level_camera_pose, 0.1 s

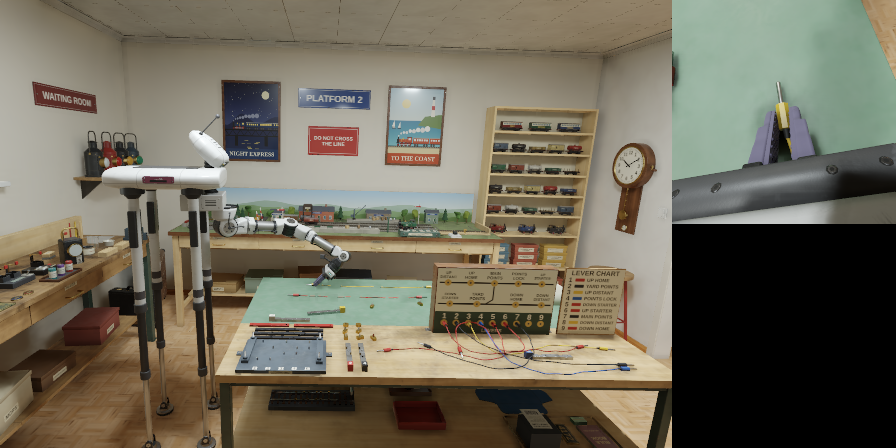R -92 751 2043, -71 71 -4, -5 0 100, 13. Base. Camera 766, 1 20 98, 100 -3 0
R477688761429571496495500600013 B500500500

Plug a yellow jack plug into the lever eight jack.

R477682761430571495494500600000
